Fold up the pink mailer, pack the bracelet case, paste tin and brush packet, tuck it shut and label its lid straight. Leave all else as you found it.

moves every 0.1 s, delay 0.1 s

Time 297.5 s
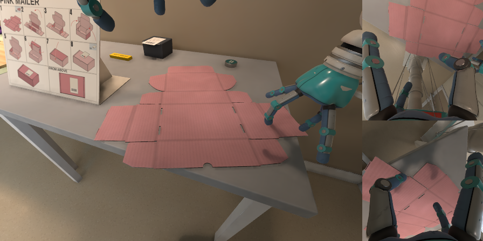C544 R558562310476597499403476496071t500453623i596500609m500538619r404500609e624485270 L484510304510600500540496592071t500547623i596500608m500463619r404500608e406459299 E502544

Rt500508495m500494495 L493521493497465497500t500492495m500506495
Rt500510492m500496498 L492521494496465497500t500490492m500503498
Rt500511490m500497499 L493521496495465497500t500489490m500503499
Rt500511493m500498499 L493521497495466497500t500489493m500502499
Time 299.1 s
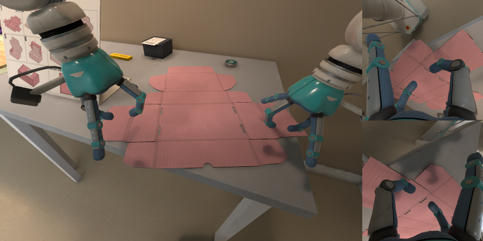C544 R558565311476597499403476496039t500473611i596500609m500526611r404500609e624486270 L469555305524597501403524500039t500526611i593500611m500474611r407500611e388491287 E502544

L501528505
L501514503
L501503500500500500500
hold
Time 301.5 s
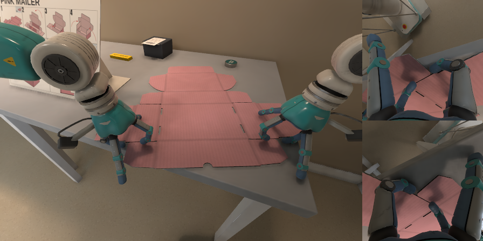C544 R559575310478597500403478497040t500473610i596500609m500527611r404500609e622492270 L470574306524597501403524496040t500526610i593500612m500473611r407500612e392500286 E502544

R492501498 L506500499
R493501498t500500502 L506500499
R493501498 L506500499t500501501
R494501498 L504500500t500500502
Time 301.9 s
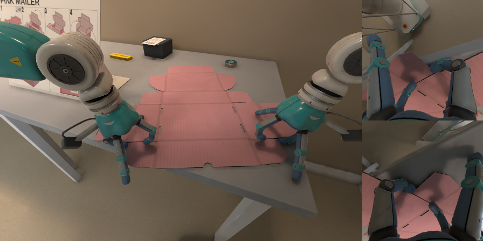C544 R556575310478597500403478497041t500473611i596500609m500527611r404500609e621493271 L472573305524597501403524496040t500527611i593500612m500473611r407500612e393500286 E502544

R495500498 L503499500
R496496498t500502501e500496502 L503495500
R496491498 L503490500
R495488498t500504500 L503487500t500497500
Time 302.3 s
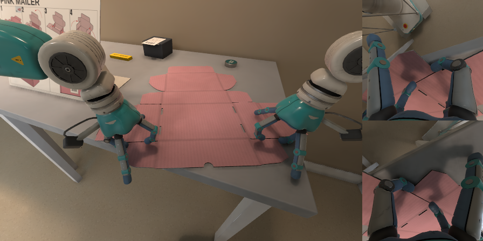C544 R555574309477597499403477497043t500470613i596500609m500527611r404500609e621491272 L473572305524597500403524496043t500530613i593500612m500473611r407500612e393500286 E502544

R495486498t500505499 L504486499t500495498
R495486499t500506498 L506486499
R494487499t500507497 L507487499t500493497
R492487499t500508496 L508487500e503502501
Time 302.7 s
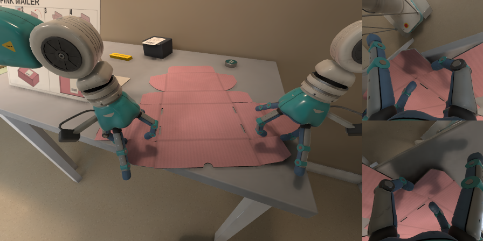C544 R555569309477597499403477497044t500469614i596500609m500527611r404500609e621488272 L473567305524597501403524496044t500531614i593500612m500473611r407500612e393497287 E502544

R491488499 L509487499t500492496e504506499
R489488499t500509496 L510488499t500491495e505507499
R488490498t500509496 L510490499t500490495e506507500
R490494498 L508495499e504505500
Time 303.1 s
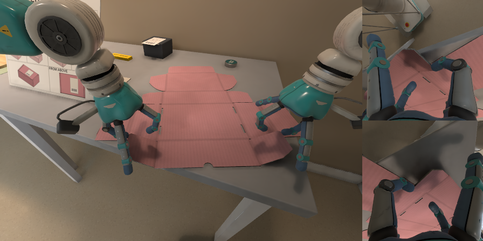C544 R553565309478597500403478497042t500472611i596500609m500527611r404500609e621487273 L475563306523597501403523496042t500528611i593500611m500473611r407500611e394499287 E502544

Le503504500
R495500499t500505500 L504500499t500495501
Lt500497502
Rt500502502 Lt500499503
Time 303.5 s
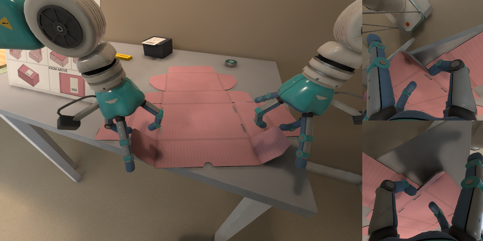C544 R552563310477597500403477497036t500477607i596500609m500527611r404500609e621486274 L476561306524597501403524496035t500522607i593500611m500473611r407500611e395499287 E502544

Rt500501503 Lt500500504
Rt500500504 L504501499t500501505
R490497498t500499505 L509497499t500502505e507508499
R483491498t500498506 L517491499t500503505e513514499
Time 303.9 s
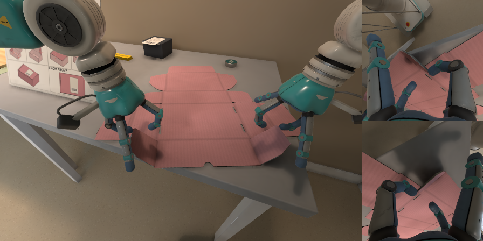C544 R552563310477597500403477498036t500477608i596500609m500527611r404500609e621486274 L476561306523597501403523496037t500523609i593500611m500473611r407500611e395500287 E502544

R477489498t500498506 L523490499t500502505e519518499
R475491498t500497505 L525491499t500502505e523520499
R474496498t500496505 L526496499t500503505e525520499
R474500497t500494505 L526500499t500504505e526517499
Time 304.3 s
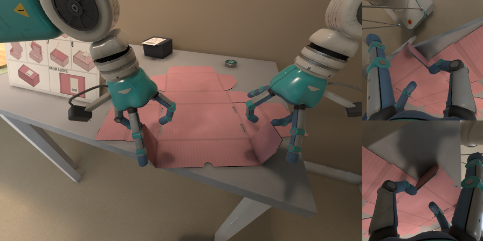C544 R543558309477597500403477497036t500478609i596500609m500527611r404500609e616485278 L485556306524597501403524496036t500523610i593500611m500473611r407500611e404507288 E502544

R475508497t500493506 L524509499t500506505e524514499
R478517498t500492506 L521517499t500507505e521512498
R482525498 L518525499
R482523499t500497501 L518523500
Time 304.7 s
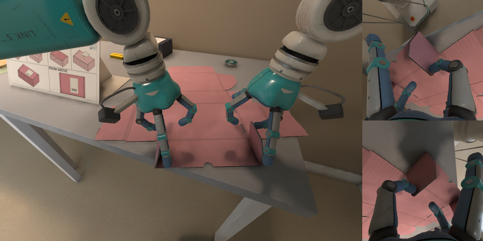C544 R533562309477597499403477497042t500471615i596500609m500527611r404500609e608491282 L495560306524597501403524496041t500528614i593500611m500473611r407500611e413512287 E502544

R485522498500500502500t500499499 L515522499501500498500t500501499
R488520499500500504500t500500498 L512520499501500497500
R493513499t500501498 L507513500500500497500t500500498
R497503499t500502498 L503503499t500499498
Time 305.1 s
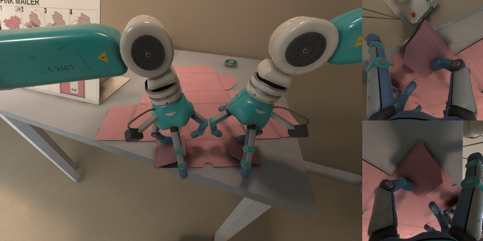C544 R528572308474597499404474497041t500471613i596500609m500525611r404500609e604497282 L500570307527596501404527496042t500529613i593500611m500474611r407500611e417516285 E502544

R501490499 L498491499e497504496
R508478499t500502500m500502501 L491478499t500498499e492504496
R519466500 L481466499
R527459501t500501499 L473459499t500498499
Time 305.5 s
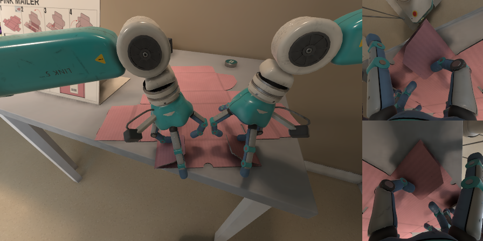C544 R530566308473596499404473497041t500472612i596500609m500526611r404500609e609492281 L498564306528596501404528496041t500528612i593500611m500473611r407500611e413516284 E502544

R533462508 L467461506
R535471517 L464470515
R532489529e511486495 L466489527
R526508538 L471509535
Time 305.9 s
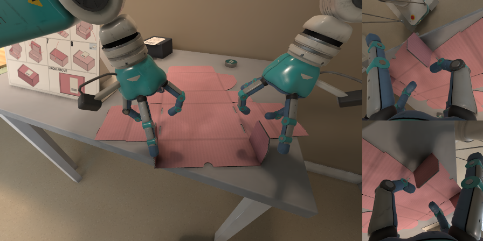C544 R544552314473596499404473497040t500473611i596500609m500527611r404500609e617483277 L484551311528596501404528497040t500527611i593500611m500473611r407500611e401509285 E502544

R517528535500500499500 L479528532499500501500
R510540525500500498500 L487541523499500503500
R506539514501500498500 L493539513500500503500
R503529508501500498500 L496529508
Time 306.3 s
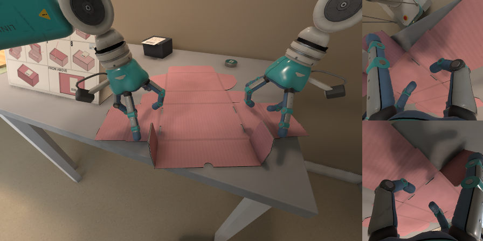C544 R551565327475597499403475497040t500473611i596500609m500527611r404500609e612490279 L476564323525597500403525496040t500527611i593500611m500473611r407500611e402512283 E502544

R501521503 L499521503
R500516501 L499516501
R500509500 L500509499
R499504499
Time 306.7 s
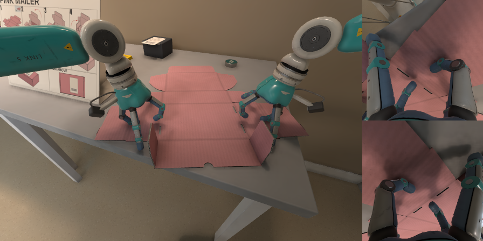C544 R551574329476597499403476497040t500473610i596500609m500527611r404500609e609494280 L475572325525597501403525496039t500526610i593500611m500473611r407500611e404514283 E502544

R496504495t500500501 L497503497t500501501
R492503491500501501500 L493503493500501500500
R487503485 L488503489t500502502
R484503481499502501500t500501502 L485502487499501499500
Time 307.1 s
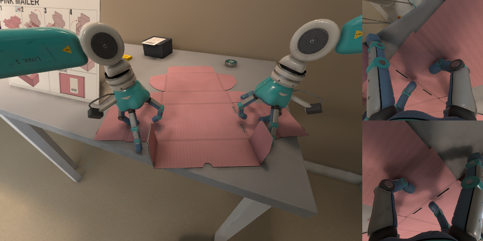C544 R550574327477597500403477497041t500473610i596500609m500527611r404500609e609494280 L473573324524597501403524497038t500525610i593500611m500473611r407500611e401514281 E502544

R484503480 L484502487499502499500t500504502
R484503481499502502500 L484502487t500504502
R485503482 L486503488499501499500
R487503484 L487503490499501499500
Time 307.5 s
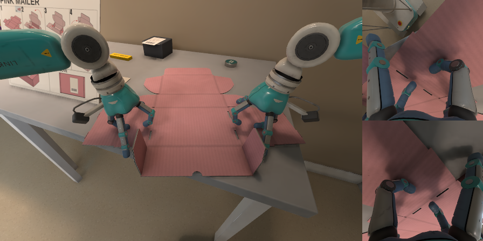C544 R543574321477597501403477500039t500474611i596500609m500527611r404500609e608495280 L467573319524597501403524500038t500525610i593500611m500473611r407500611e395514278 E502544

R492504489499501501500 L492503493t500505503
R496504494t500499502 L496502496
hold
Lt500506503
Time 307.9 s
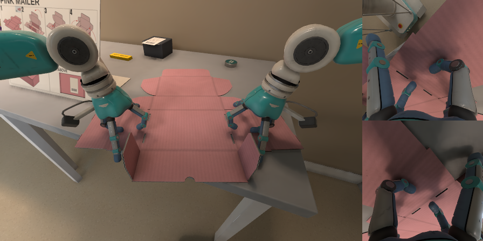C544 R541574319478597501403478500039t500474611i596500609m500527611r404500609e608495280 L465572318524597500403524501038t500525610i593500611m500473611r407500611e393514277 E502544

Rt500498502
R496503499 L496503500t500506503
R493503503 L493503504
R491504507 L490503508t500507503
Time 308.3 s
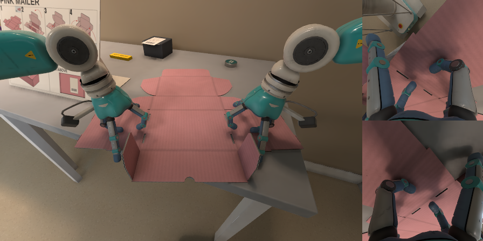C544 R540574319478597501403478501040t500474611i596500609m500527611r404500609e607495281 L464572318524597500403524501039t500525611i593500611m500473611r407500611e393514277 E502544

R490504509t500498502 L489503510
R491504509 L490503511
R492504509 L490503510
R494503506t500497502 L492503507
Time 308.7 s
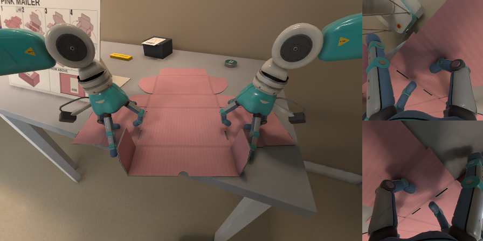C544 R537574323478597500403478501039t500474611i596500609m500527611r404500609e603496283 L461572322524597500403524500039t500526610i594500611m500473611r406500611e392513278 E502544

Lt500507504
hold
R499504501
hold
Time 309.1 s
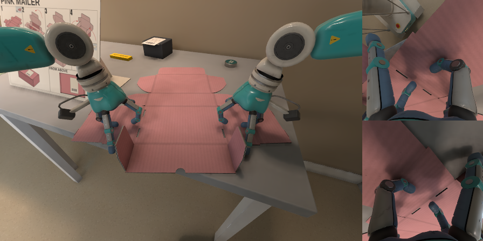C544 R536574324477597500403477501040t500473611i596500609m500527611r404500609e602496284 L460572323524597500403524500040t500526611i594500611m500473611r406500611e392512278 E502544

R499503501 L498503501t500507504i503500497
R500495501 L498495501r497500497
R500484502 L498484502
R505480514t500500501 L496480514
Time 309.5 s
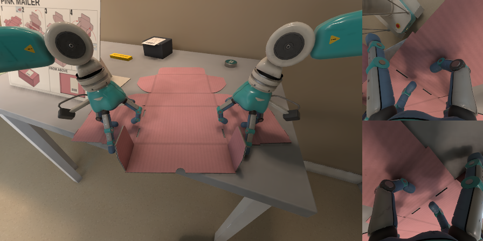C544 R536573324477597500403477501042t500472612i596500609m500527611r404500609e603495283 L460571323524597500403524500044t500531614i594500611m500473611r406500611e391511278 E502544

R512485527t500501499 L494484528t500497498
R516493539t500502499 L491492539t500494497
R516499544 L491499545
R512504539t500501499 L492503539
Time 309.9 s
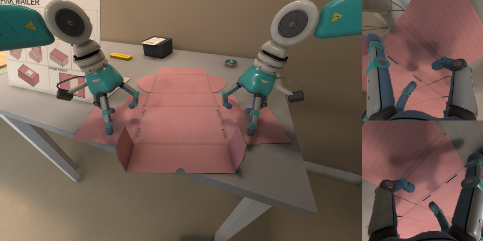C544 R541568337476597500403476501041t500473612i596500609m500527611r404500609e598493286 L457566336524597499403524500042t500529612i594500611m500473611r406500611e397507284 E502544

R508506531 L494506529
R505508520 L496508518
R503510511 L498509511
R501512505 L499511504
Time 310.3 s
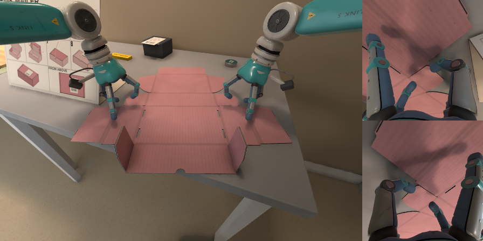C544 R545571349476597500403476501040t500473611i596500609m500527611r404500609e589496289 L455570348525597500403525500040t500527612i594500611m500473611r406500611e404506288 E502544

R500512501 L500512501
R500508499 L500508499
L500503499
hold
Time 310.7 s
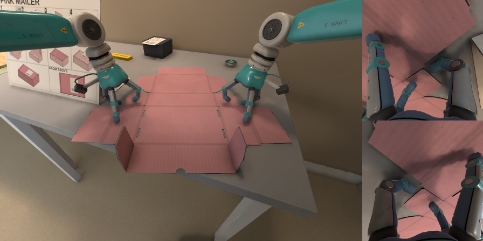C544 R545575350477597500403477501039t500474610i596500609m500527611r404500609e587497289 L454573350524597500403524500039t500526611i594500611m500473611r406500611e406507289 E502544

hold
R497503499t500498502 L503502499
R495503499 L506501500
R493502499 L508501500
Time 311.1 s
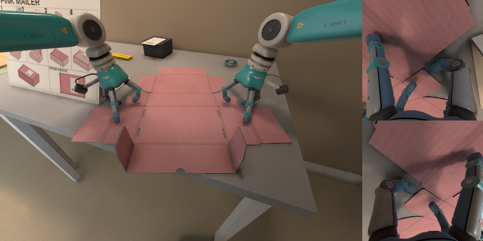C544 R545575350478597500403478501040t500473611i596500609m500527611r404500609e586497289 L455573350524597500403524500039t500526610i594500611m500473611r406500611e407507289 E502544

R492502499 L508501500
R491502499 L508501500
R492502498 L507501499
Rt500500502 L505501499t500501502
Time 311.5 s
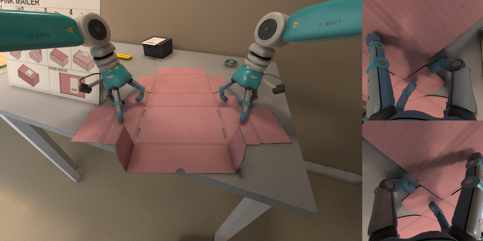C544 R542574350477597500403477501041t500472611i596500609m500527611r404500609e584497290 L458573350524597500403524500040t500527611i594500611m500473611r406500611e409507289 E502544

R496501498 L505500499
R496496498 L504496499
R496492498t500502501 L504491499
R496488499 L504488499t500497500
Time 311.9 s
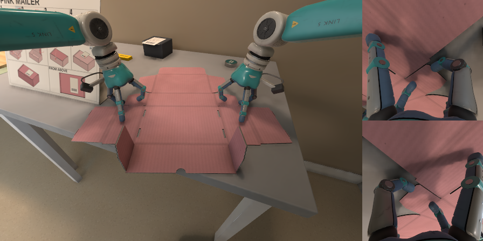C544 R541574350477597500403477501043t500470613i596500609m500527611r404500609e585496289 L458572350524597500403524500043t500530613i594500611m500473611r406500611e408506289 E502544

R495486499t500504499 L505486498
R494486498t500505498 L506486498t500495498
R493487498t500506498 L506487499t500494497
R492487499t500507497 L508487499t500493496
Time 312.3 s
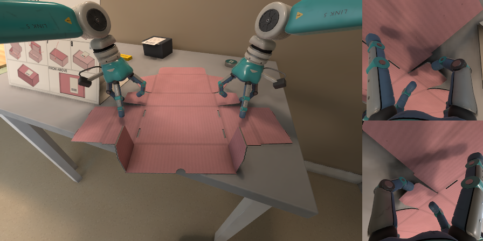C544 R541569350477597500403477501044t500469614i596500609m500527611r404500609e587494290 L459568350524597500403524500044t500531614i594500611m500473611r406500611e407504290 E502544

R490487499t500508496 L509487499t500492496
R489488499t500509496 L511488499
R488490499t500509496 L511490499500500499500t500492497
R490494499t500508497 L509494499t500492497
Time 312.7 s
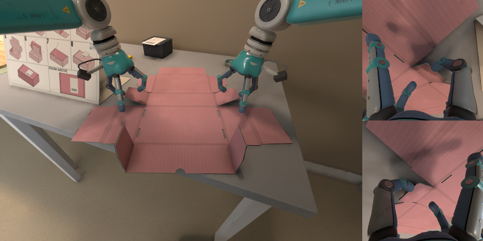C544 R539564350477597500403477501042t500471612i596500609m500527611r404500609e587491291 L461563350523597500403523500042t500529611i594500611m500473611r406500611e408502291 E502544

Rt500508497 L507498499
Lt500494499
Rt500504500 Lt500496501
R495501499500499501500t500502502 Lt500497502
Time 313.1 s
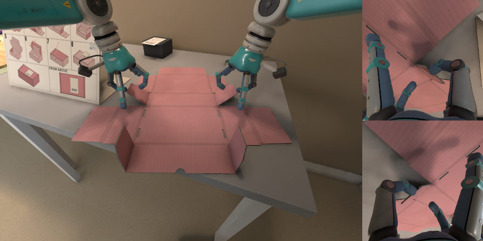C544 R538563350477597500403477501036t500477607i596500609m500527611r404500609e587491291 L462562350523597500403523500037t500524608i594500611m500473611r406500611e408502292 E502544

Rt500500503 Lt500499503
R494500499t500500504 L506500499t500500504
R488495499t500499505 L512495499t500500504
R481491499t500498505 L519491499t500500504
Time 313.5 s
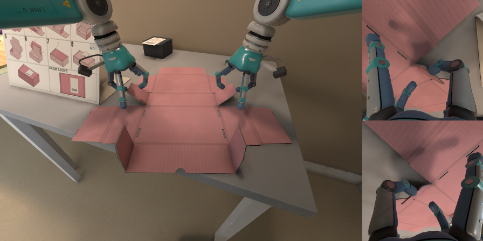C544 R537562350477597500403477501037t500477608i596500609m500527611r404500609e586490292 L462561350523597500403523500037t500524609i594500611m500473611r406500611e408502292 E502544

R475490498 L525490499t500500504
R473493498t500498504 L527493499t500501504
R473497498t500497504 L527497499
R474503498500500501500t500495505 L525502499t500505505
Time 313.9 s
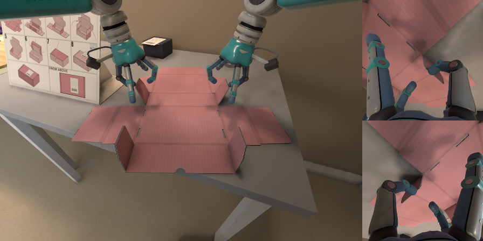C544 R528557350477597501403477501036t500477609i596500609m500527611r404500609e580488293 L472556350524597500403524500035t500522609i594500611m500473611r406500611e415500294 E502544

R476512498503500501500t500494505 L523511499503500500500t500507505
R479520498505501500500 L521519499506499500500t500508505
R481524499505501500500t500494504 L519525499506499499500t500507503
R482523498505501501500t500497501 L517523499505500499500
